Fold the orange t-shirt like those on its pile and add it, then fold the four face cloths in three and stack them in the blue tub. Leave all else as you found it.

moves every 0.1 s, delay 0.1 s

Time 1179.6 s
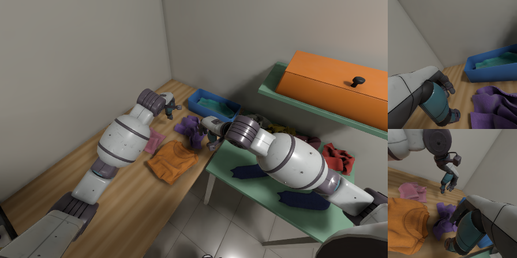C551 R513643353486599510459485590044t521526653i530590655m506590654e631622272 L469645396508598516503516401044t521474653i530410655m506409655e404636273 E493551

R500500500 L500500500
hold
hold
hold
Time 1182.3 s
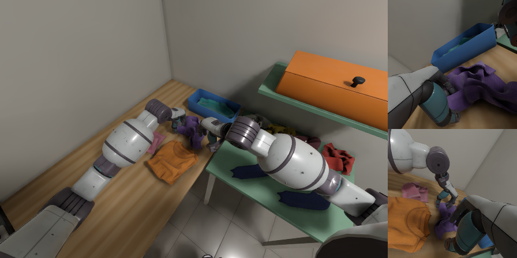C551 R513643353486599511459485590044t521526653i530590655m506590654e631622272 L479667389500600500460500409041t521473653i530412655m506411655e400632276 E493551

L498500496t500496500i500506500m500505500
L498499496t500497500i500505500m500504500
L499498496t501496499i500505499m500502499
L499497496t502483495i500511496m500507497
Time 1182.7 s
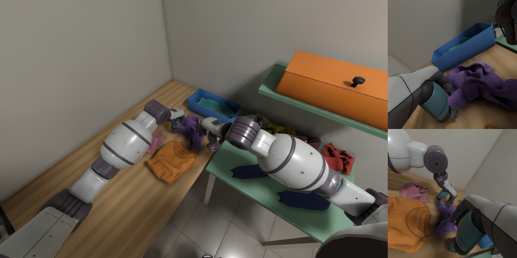C551 R513643353486599511459485590044t521526653i530590655m506590654e631622272 L478667388500600500460500408026t521466653i530420655m506419655e399633274 E493551

L499496497t503473491i500517494m500510496
L499495498t502480494i500512496m500507498
L499495498t500493498i500505499
L499496498t500498500i499503500m500500501
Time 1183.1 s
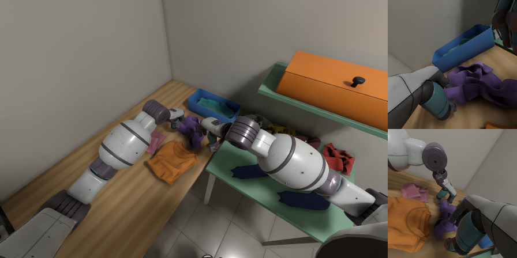C551 R513643353486599511459485590044t521526653i530590655m506590654e631622272 L477665386500600500460500409001t523450649i530429652m506428651e398632274 E493551

L500497499t499501501i499502501m500499502
Lt499503502i500500501
Lt500503501
Lt500503501
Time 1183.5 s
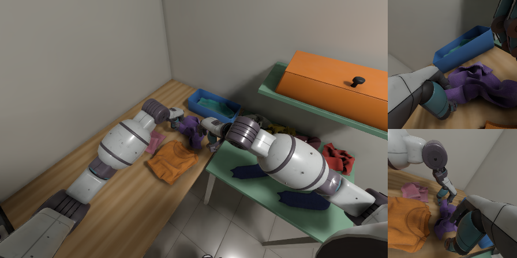C551 R513643353487599511459485590044t521526653i530590655m506590654e631622271 L477664386500600500460500409006t522454651i530429653m506427653e398632274 E493551

Lt500503501
Lt500503502i500499501m500500501
Lt500503501i500498501
hold
Li500501500m500501500
L500499500t500501500i500499500
L501498500499500499500t500504500i500495500m500496500
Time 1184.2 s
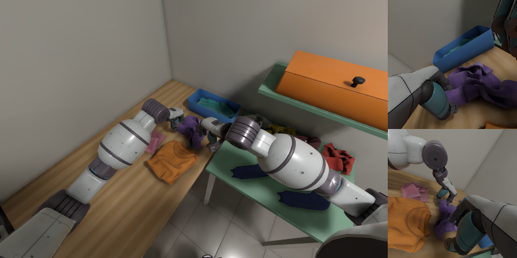C551 R513643353486599511459485590044t521526653i530590655m506590654e631622272 L477664386500600500460500409010t522458653i530428654m506427654e398632274 E493551

L502496499499500497500t500508500i500491500m500491500
L502494499499500496500t500509500i500491500m500490500
L503492499498500496500
L503492499498500496500
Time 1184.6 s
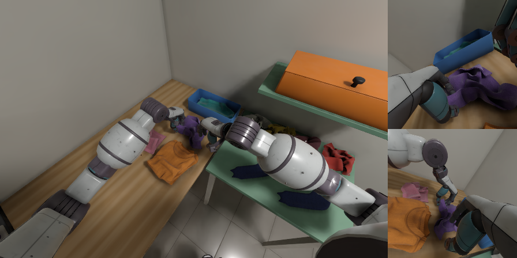C551 R513643353486599511459485590044t521526653i530590655m506590654e631622272 L479661386505600498460500409028t522466653i530418654m506418654e398632274 E493551

L503493499498500496500
L502495499
L501496499499500498500
hold
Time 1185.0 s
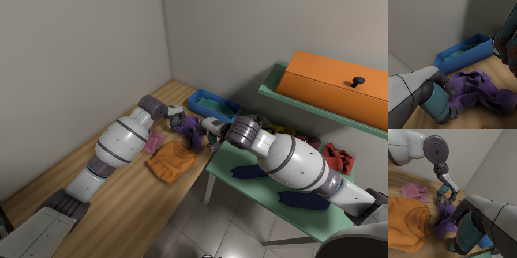C551 R513643353486599511459485590044t521526653i530590655m506590654e631622272 L480659385509600496460500409030t522467653i530417654m506417654e398632275 E493551

L500500500
hold
hold
L498501497499499501500
L495501494498497501500
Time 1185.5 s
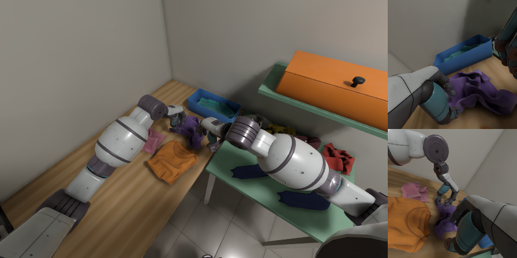C551 R513643353486599511459485590044t521526653i530590655m506590654e631622272 L480659385509599496460500408030t522467653i530417654m506417654e398632274 E493551

L491503493497495501500
L489505494496493502500
L488508497496493503500
L488511501496493503500
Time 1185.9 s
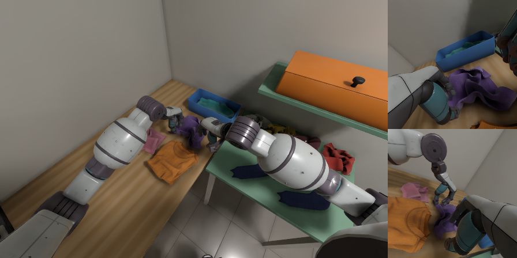C551 R513643353486599511459485590044t521526653i530590655m506590654e631622272 L476661382507599492467495406030t522467653i530417654m506417654e398633273 E493551

L489512503497494502500
L491510503498495502500
L495506502
hold
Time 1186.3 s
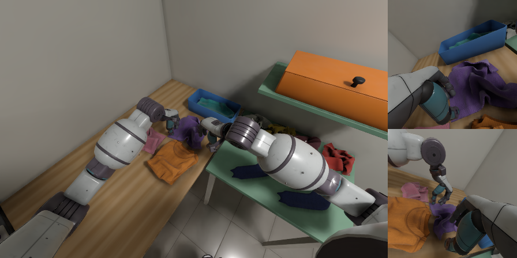C551 R513643353487599511459485590044t521526653i530590655m506590654e631622271 L471665383505599488475490404030t522467653i530417654m506417654e398633273 E493551

hold
hold
L501500500502502500500t500505500i500495500m500495500
L501500500504505501500t500508500i500491500m500492500e493497499
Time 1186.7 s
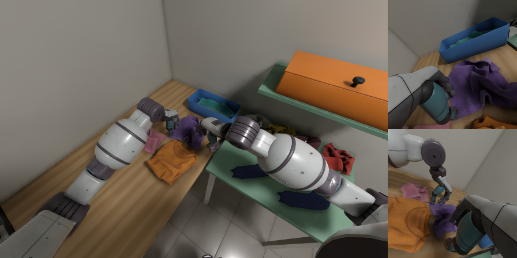C551 R513643353486599511459485590044t521526653i530590655m506590654e631622271 L472665383505599489474491404032t522468653i530416654m506416654e398633272 E493551

L502500500505507502500t500510500i500490500m500490500
L502500501506509502500m500494500
L503502502507511502500
L503503502506511501500
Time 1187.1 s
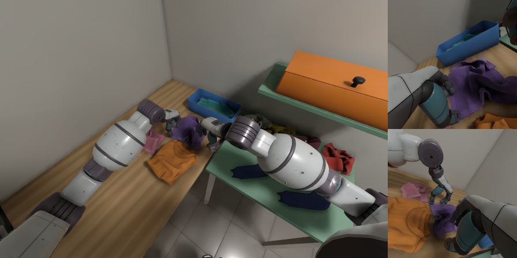C551 R513643353486599511459485590044t521526653i530590655m506590654e631622272 L472666384501600498462498407051t521478653i530407654m506407654e395632272 E493551

L502502502505509500500
L501502501503506499500
L501502500501503499500
hold
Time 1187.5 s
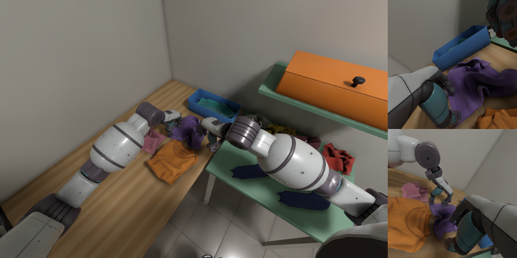C551 R513643353487599511459485590044t521526653i530590655m506590654e631622272 L473666384501600502454503411051t521478653i530406654m506407654e393631271 E493551

hold
hold
L500503500
L500506500500501500500
L500508500
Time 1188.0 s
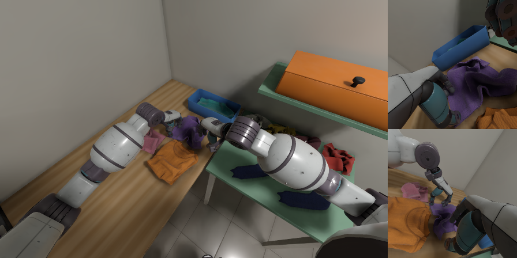C551 R513643353487599511459485590044t521526653i530590655m506590654e631622272 L473668384501600502453502412051t521478653i530406654m506407654e393631271 E493551

L500507501
L500505500t500500501
Lt500499501
hold
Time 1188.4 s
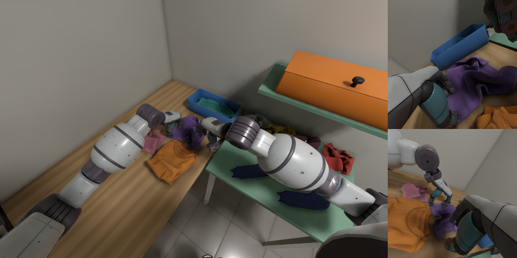C551 R513643353486599511459485590044t521526653i530590655m506590654e631622272 L473669385501600502453502412051t521478653i530406654m506407654e393631271 E493551

hold
L500504501t500498500i500501500m500501500
L501504502t500495500i500504500m500505500
L501504503
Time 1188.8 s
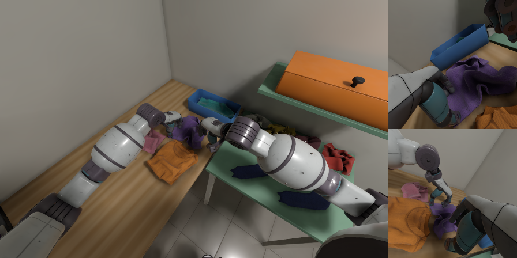C551 R513643353487599511459485590044t521526653i530590655m506590654e631622272 L473669385501600502453502412050t521478653i530408654m506408654e393631271 E493551

L501504504i500504500m500505500
L501504504t501495500i500504500m500505500
L501504503t501495500i500504500m500504500
L501504503t501495500m500504501
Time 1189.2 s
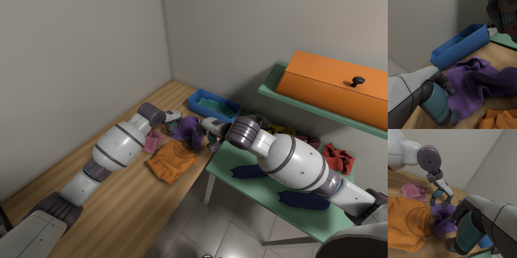C551 R513643353487599511459485590044t521526653i530590655m506590654e631622272 L474669386501600502453502412041t521475653i530413654m506415654e394631272 E493551

L501504503t501494499i500504500m500504500
L502504503t500494500m500505500
L502504503t500494500i500503501m500505500
L501504503i500503500m500505500
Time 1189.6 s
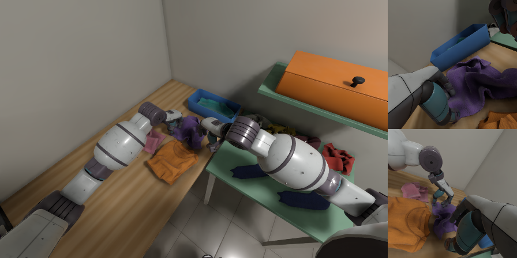C551 R513643353487599511459485590044t521526653i530590655m506590654e631622272 L475669387501600502453502412032t521471653i530417654m506420654e395631273 E493551

L501504503t501494500i500504500m500505500
L501504503t501494500i500505500m500505500
L501504503t501493500m500505500
L501504503t501493500i500505500m500505500
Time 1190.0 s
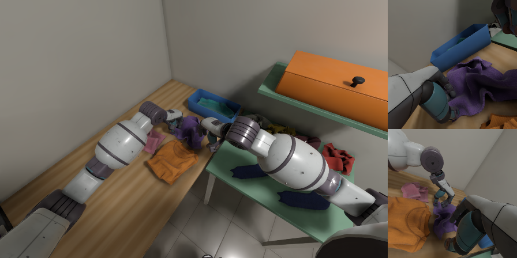C551 R513643353487599511459485590044t521526653i530590655m506590654e631622272 L475668388501600502453502412022t521467654i530422655m506426655e396631274 E493551

L501504503t500493500i500505500m500505500
Lt500493500i500505500m500505500
Lt500493499i500505500m500505500
L500504500t501492499i500505500m500506500
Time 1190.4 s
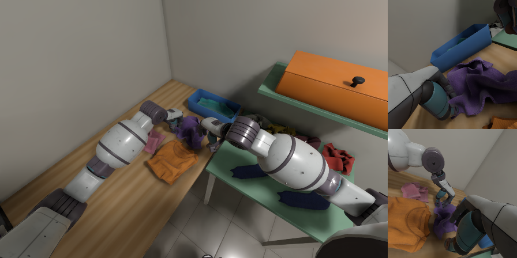C551 R513643353486599511459485590044t521526653i530590655m506590654e631622272 L475668389501600502453502412010t520460654i530428655m506432655e396631275 E493551

Lt501493500i500505500m500506500
L500504500t501494500i500506500m500506500
Lt501499499i500506499
Lt501499499i500507499m500502499
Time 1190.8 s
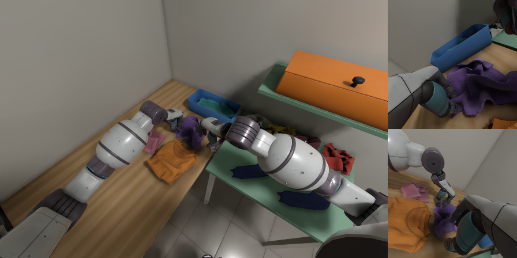C551 R513643353486599511459485590044t521526653i530590655m506590654e631622272 L476668389501600502453503412003t520458654i530433655m506436656e396631275 E493551

Lt502488497i500506498m500504498
Lt503474493i499513495m501508496
Lt505462486i499520490m501512494
R500502502499501500500e500498503 L498502500500500499500t505460483i499523489m502514493
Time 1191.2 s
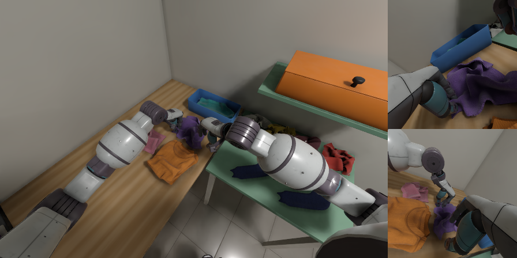C551 R513643353486599511459485590044t521526653i530590655m506590654e631622272 L476668389501600502453503412001t520456654i528434655m505436655e396631275 E493551

R499503504499503499500 L498500502500500498500
R498505507499505498500 L497496503499500496500t507461483i503524489
R496506508499506498500 L496493503499501495500m498515492
R495508509499508498500 L495490505499502494500
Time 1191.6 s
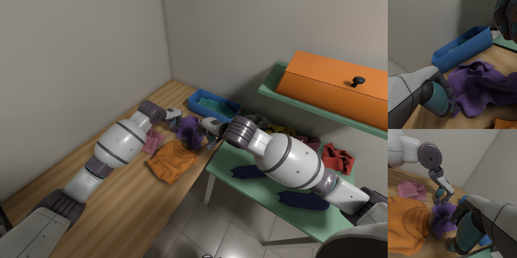C551 R513645355489599510465487593044t521526653i530590655m506590654e628624273 L475667390506600502452504412001t522456654i530435655m509436656e395630274 E493551

R495510510499509498500 L495489506499502492500
R494512512498510497500 L494489506498502491500
R494514513498511497500 L492491506498502491500
R493515513498511496500 L492492508498503491500
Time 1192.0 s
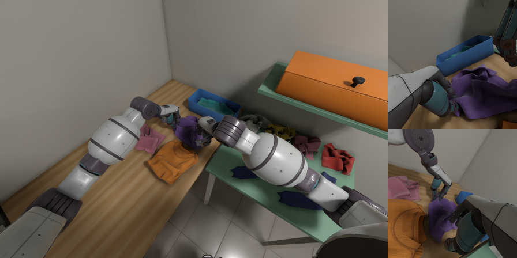C551 R511650360493599508478490597044t521526653i530590655m506590654e618630276 L473662392518598499450508414000t522456654i531435655m505439655e393628275 E493551

R493514513498510497500 L493494507497503491500t504461483
R493512512498508497500 L494496506497503492500
R495512510498507498500 L494497506498503494500
R496510508498506498500 L495498505498502495500
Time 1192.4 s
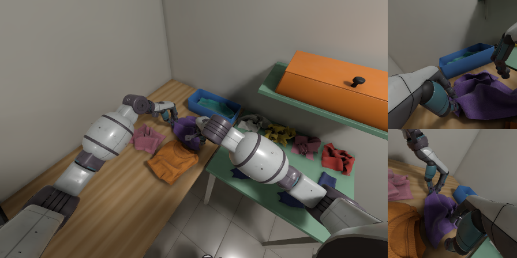C551 R508655365498600505490494599044t521526653i530590655m506590654e608635279 L471660395528596495447511416000t522455654i531434655m505440654e392627276 E493551

R497507506499505498500 L496498504498501495500
R497504504 L498499502499501497500
R499502502500501500500
hold
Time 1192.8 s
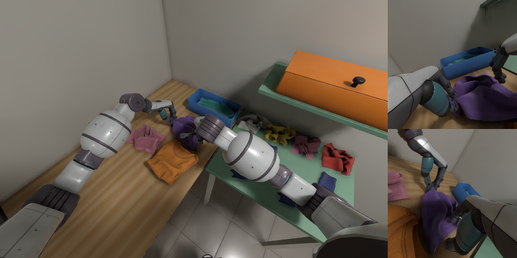C551 R507657367500600504495496600044t521526653i530590655m506590654e605636281 L470659396533594493446512416000t522455654i531434655m505440654e392626277 E493551

hold
hold
hold
R498500499497503500500
R496500497495505500500
